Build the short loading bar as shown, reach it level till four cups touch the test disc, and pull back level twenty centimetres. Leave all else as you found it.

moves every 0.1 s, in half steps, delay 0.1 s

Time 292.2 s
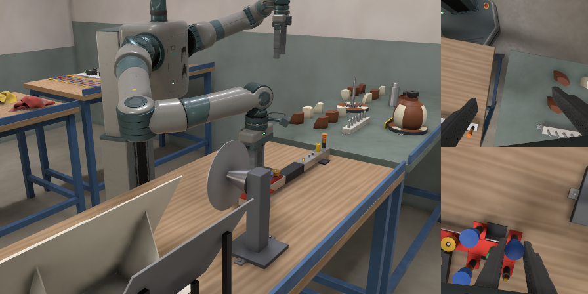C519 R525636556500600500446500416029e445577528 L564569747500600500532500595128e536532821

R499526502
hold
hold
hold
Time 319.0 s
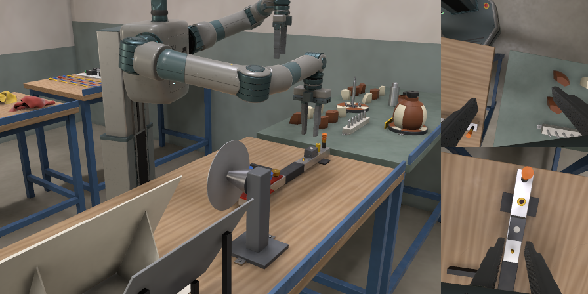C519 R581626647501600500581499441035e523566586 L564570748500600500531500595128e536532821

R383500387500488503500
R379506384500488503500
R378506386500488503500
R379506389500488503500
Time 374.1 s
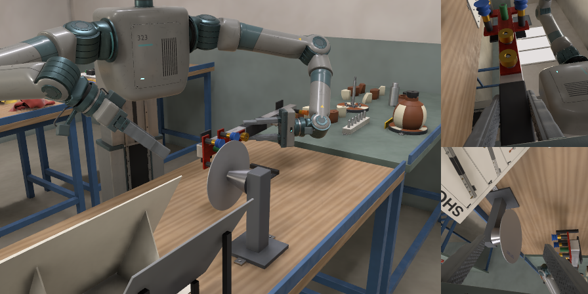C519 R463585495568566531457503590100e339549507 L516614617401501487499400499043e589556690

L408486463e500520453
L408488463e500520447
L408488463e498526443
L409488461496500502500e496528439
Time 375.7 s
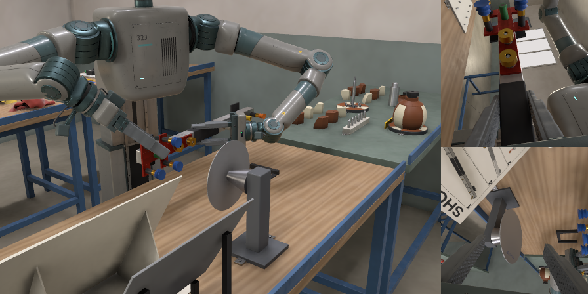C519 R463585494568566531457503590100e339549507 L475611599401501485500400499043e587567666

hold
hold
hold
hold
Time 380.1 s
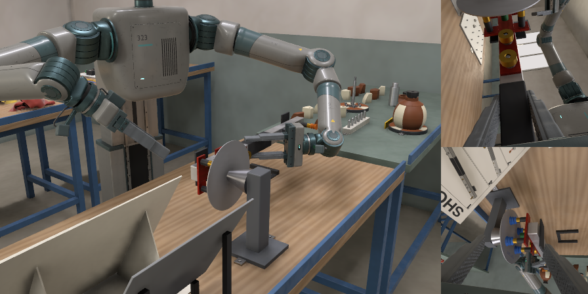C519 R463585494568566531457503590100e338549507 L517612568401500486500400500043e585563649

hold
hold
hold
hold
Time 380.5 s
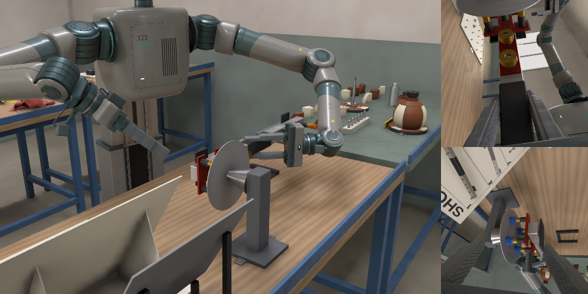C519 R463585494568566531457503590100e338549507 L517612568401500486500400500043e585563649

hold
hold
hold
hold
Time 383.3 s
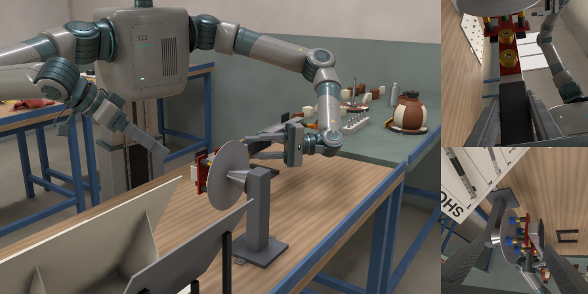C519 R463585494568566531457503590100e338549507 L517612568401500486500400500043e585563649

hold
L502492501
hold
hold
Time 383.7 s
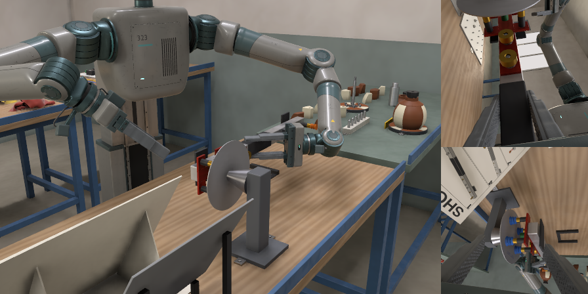C519 R463585494568566531457503590100e338549507 L517612568401500486500400500043e585563649

L502492501
L503492500
hold
hold
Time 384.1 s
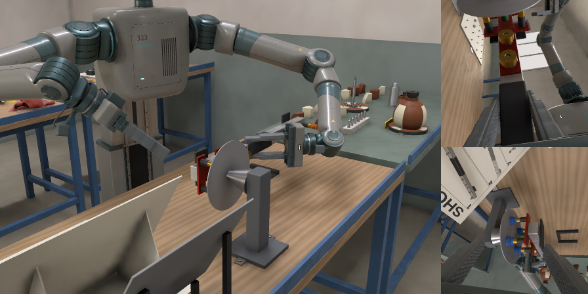C519 R463585494568566531457503590100e338549507 L517612568401500486500400500043e585563648

L499492502
hold
L498492503
L496492505
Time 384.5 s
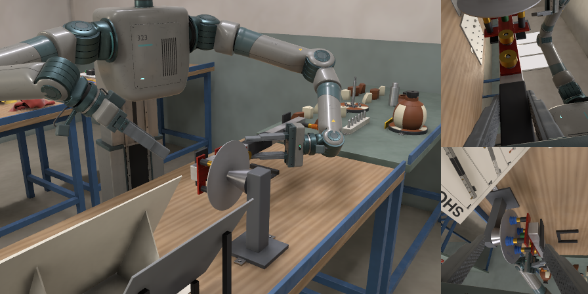C519 R463585494568566531457503590100e338549507 L517612568401500486500400500043e585563648

L495492506
L494492508
L489492512
L481492516
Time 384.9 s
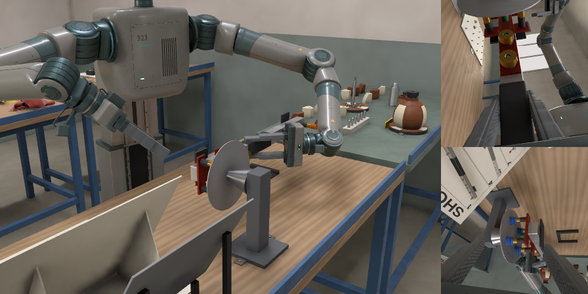C519 R463585494568566531457503590100e338549507 L517612568401500484500400500043e585563650

L463492530e504494508
L445490544499502502500e506496519
L434490555e507498528
L427492560e504506531
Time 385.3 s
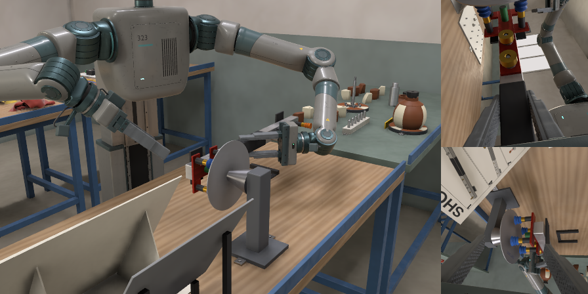C519 R463585494568566531457503590100e338549507 L512612571401500484500400500043e586562653

L426492562e504504528
L426492562
L426492562
L427494560
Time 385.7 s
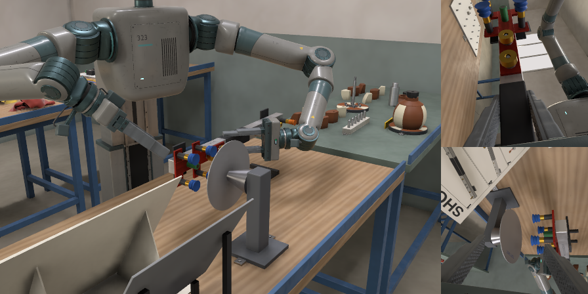C519 R463585495568566531457503590100e338549507 L499611581401500484500400500043e587563659

L426492562
L426492562e498512516
L427492560
L431494558
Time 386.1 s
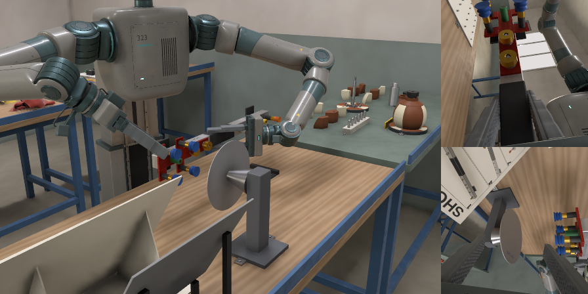C519 R463585494568566531457503590100e339549507 L487611591401500484500400500043e588565665

L444494548499504502500
L460494537
L477492520
L489494512
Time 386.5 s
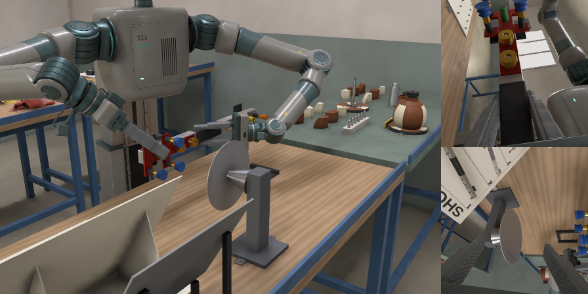C519 R463585495568566531457503590100e339549507 L477611598401500484500400500043e587567667

hold
hold
hold
hold
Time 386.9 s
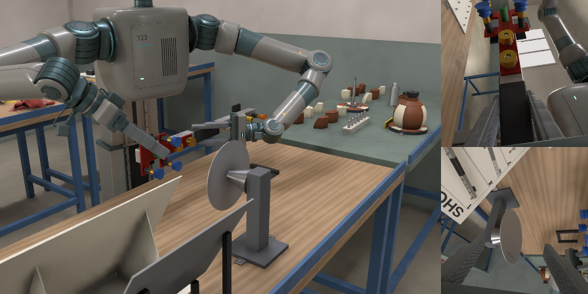C519 R463585494568566531457503590100e339549507 L476611599401500485500400500043e587567667

hold
hold
hold
L514494511
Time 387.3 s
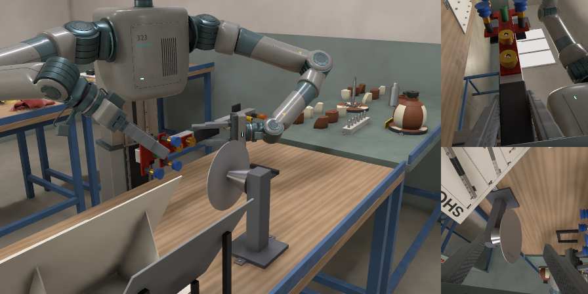C519 R463585494568566531457503590100e339549507 L475611600401500485500400500043e587567667

L536494519
L564496531e509474542
L584498541e511466556
L600500547
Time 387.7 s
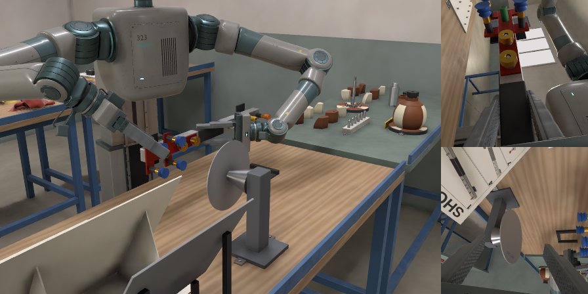C519 R463585494568566531457503590100e339549507 L481612602401500486500400500043e588565670

L604500548
L604500548500496500500
L601498549e501474558
L601498549e500474553
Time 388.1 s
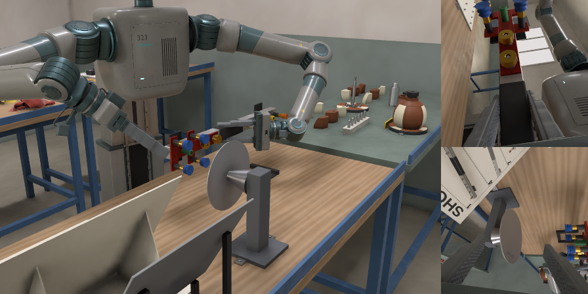C519 R463585495568566531457503590100e339549507 L498613610401500486500400501043e589560682

L601498549e499478544
L604500545e498484536
L603502543498498499500e497488530
L603510533495498496500e498490519
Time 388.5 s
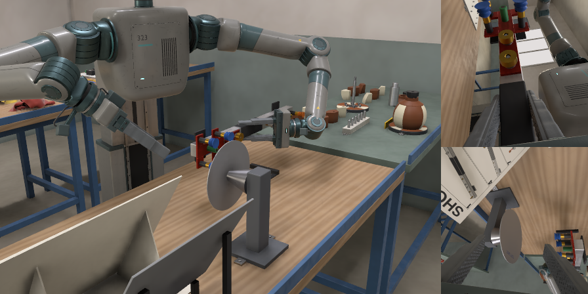C519 R463585495568566531457503590100e339549507 L516614618401500485500400500043e589556690

L600518520493498492500
L591528499491498488500
L581536479489498484500
L572544464486498482500
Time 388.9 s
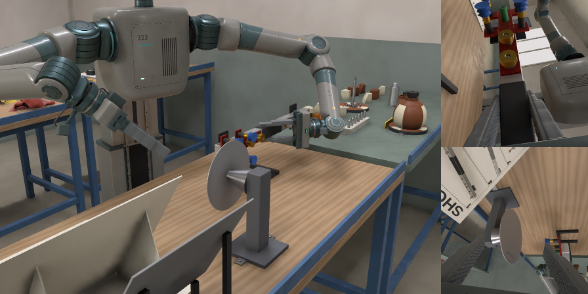C519 R463585495568566531457503590100e339549507 L534618622401503485497400504043e589556692

L566548455484498481500
L562552451484498478500e501520438
L560554450484496475500e501520438
L558558453480496473500
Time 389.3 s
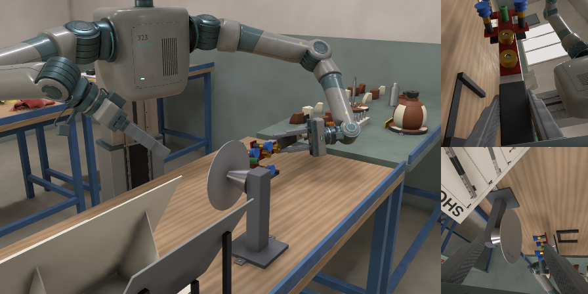C519 R463585495568566531457503590100e339549507 L547627615402511484486402512043e589560683

L555562456477498470500
L545558464477498470500
L533552472478498469500
L520546483478498469500
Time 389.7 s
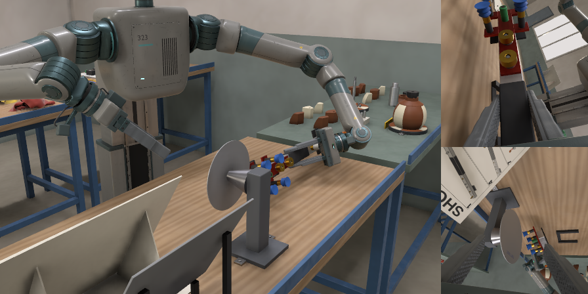C519 R463585495568567531457503590100e339549507 L556638608405525481471407524043e588564675

L512538491476498469500
L503528500474498468500
L496516505472498467500
L492504511471500466500e505468556
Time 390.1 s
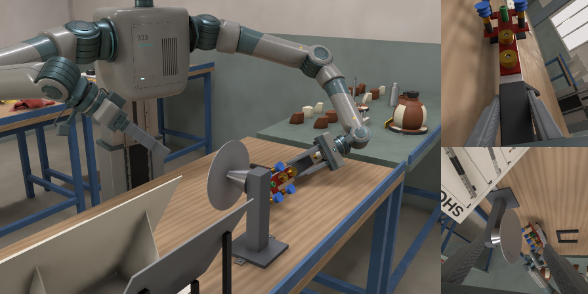C519 R463585495568566531457503590100e338549507 L559647605411540476454418535043e589563678

L492504511471500468500e502470554
L493504510473500470500
L494504508474502471500
L494504508474502471500
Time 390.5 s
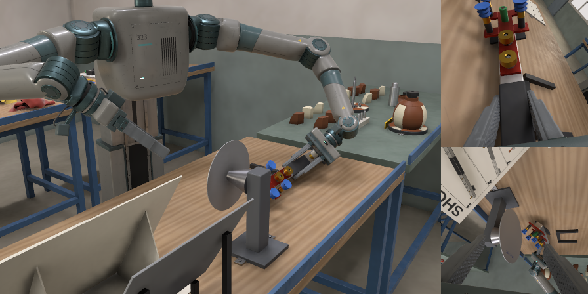C519 R463585495568566531457503590100e339549507 L557649607421553469439436546043e589557689

L494506508476502472500
L494504508475500474500
L495504506476502475500
L497504508478502476500
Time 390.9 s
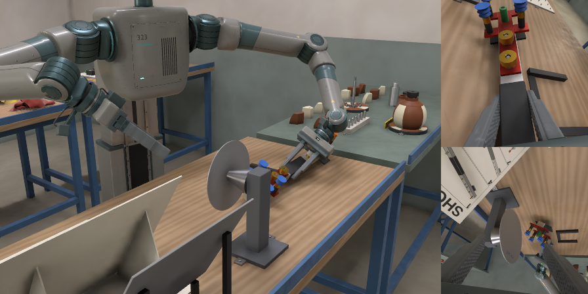C519 R463585495568566531457503590100e339549507 L555651608432561461429455554043e588554698

L497504508480502477500
L495504506481500478500
L495504506483500482500
L498502506486500485500
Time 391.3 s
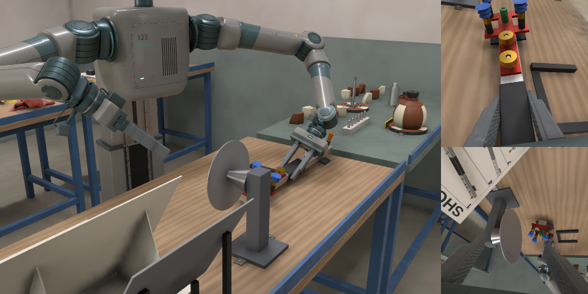C519 R463585495568566531457503590100e339549507 L554653608441566453423473559043e586553705

L498502506490500487500
L498502506490500487500
L498500506490500487500
L498500506490500487500
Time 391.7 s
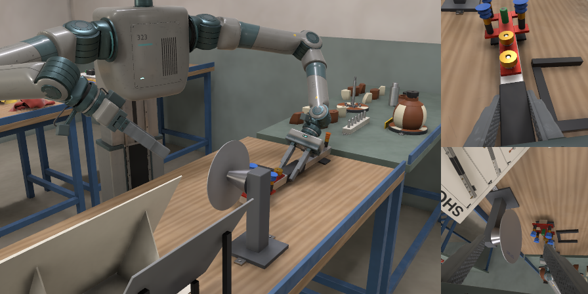C519 R463585495568566531457503590100e339549507 L554654609448567448421486560043e585553709

L498500506490500487500
L498500506490500490500
L499498504492500491500
L499496504
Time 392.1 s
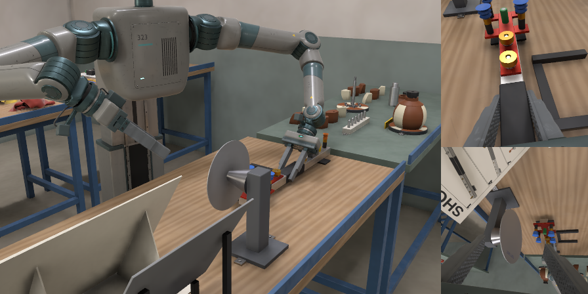C519 R463585495568566531457503590100e339549507 L554655609454568443421497561043e584554712

hold
hold
hold
R494496488498490509460 L499502502500500500514
R487494470496480522460 L499498502
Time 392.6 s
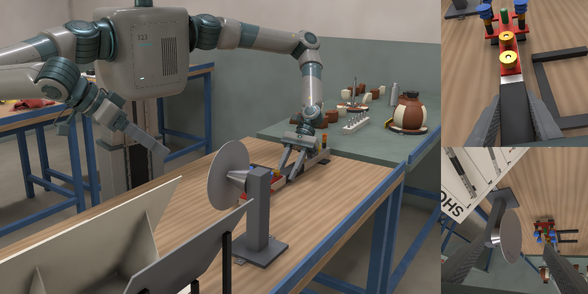C519 R463585495568566531457503590100e339549507 L554656609455568442421500561043e583554713

R482488444490464540460 L499486504
R475486424486452555482 L501466506
R471482408484446565500 L504444508
R468480403480446570500e692426447 L506426512
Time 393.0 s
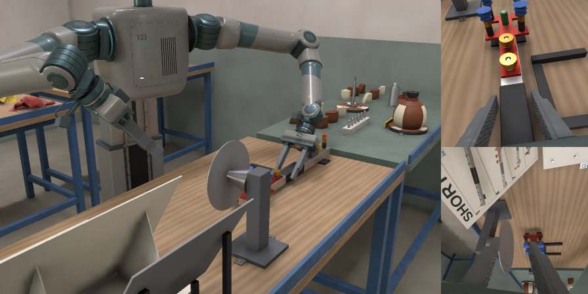C519 R460584486549579538441497581050e354547500 L554653610455568442420500561057e583553714

R465480401474448571500e686402465 L508414519e488456539
R461482398470450570500e676386482 L508410529
R462486394467454570500e669384502 L515404544
R463492390463456570500e665400514 L523402560
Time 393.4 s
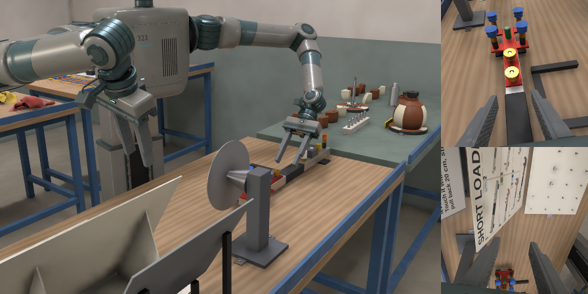C519 R455582469502593536424478561050e384533493 L555640612456568442420500561057e581545721

R465496384458460566500e655420524 L528398569
R466500382455462564500e641450529 L528398573
R469506379450466560500e622484527 L528398573500502500500
R471512378448468556500e605512524 L526398575
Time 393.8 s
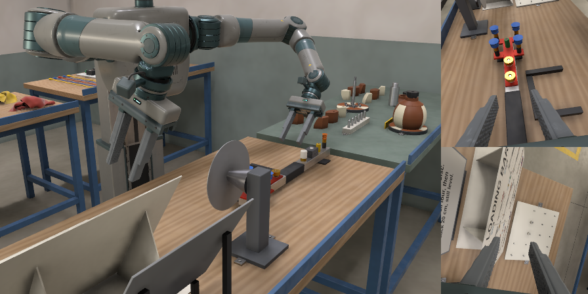C519 R450582450459591511423459549050e410519495 L560623623456568441420500560057e572540737

R475518381447472550500 L528396573
R477518390449474544500 L528396573
R484514415458480533500 L528396573
R489508442468486523500 L528398573
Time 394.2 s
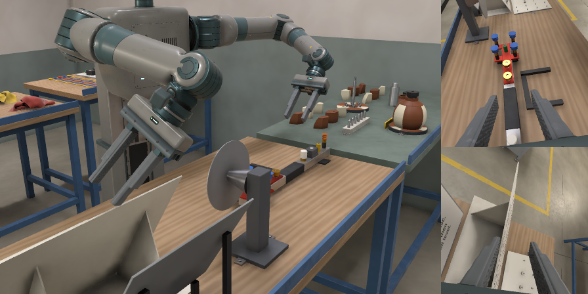C519 R446585430434572479429450550050e425522499 L565606636456568442421500561057e561538750

R494504468 L528396573
R494502485491496506500 L528398573
L527400570e474504521
L525410564e482506514
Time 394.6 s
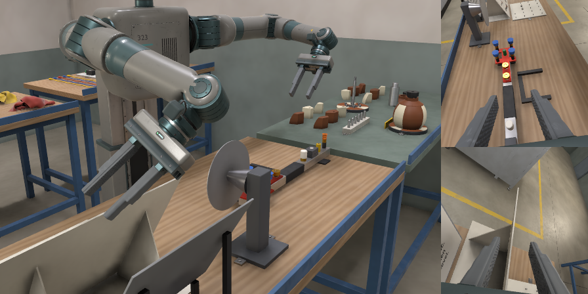C519 R445586423429562466431450553050e429525500 L571589648456568442421500561057e552538758

L518428549e488508509
R497498500 L512450534
L505472516
hold
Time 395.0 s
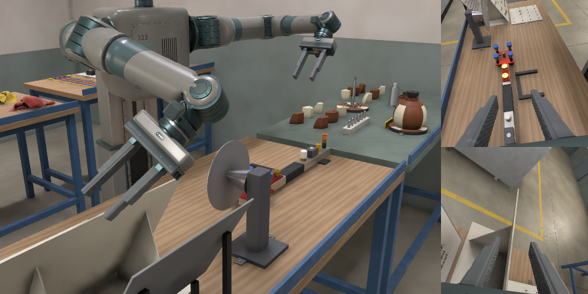C519 R445586422429561465431450553050e429525500 L575576658456568442421500561057e549539761

L497494500
hold
hold
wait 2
R494498501 L496496499
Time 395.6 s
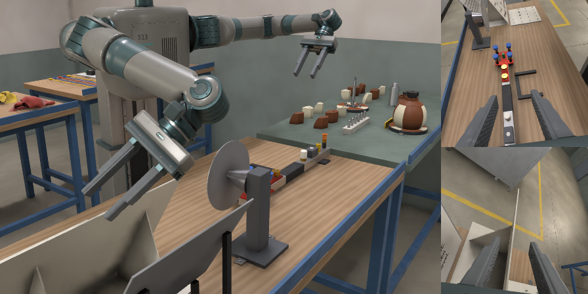C519 R445586422429561465431450553050e429525500 L575574659455568442421500561057e549539761

R493498500
hold
R494498501 L496498499
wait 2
R490512503500498500500
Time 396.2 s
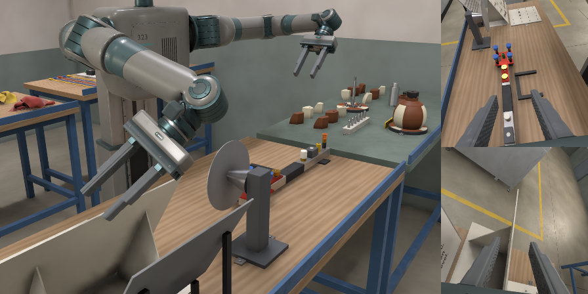C519 R444586422429561465431450553050e429525500 L575574658455568442421500561057e549539761

R486528505
R480540507
R478544509
R477542510
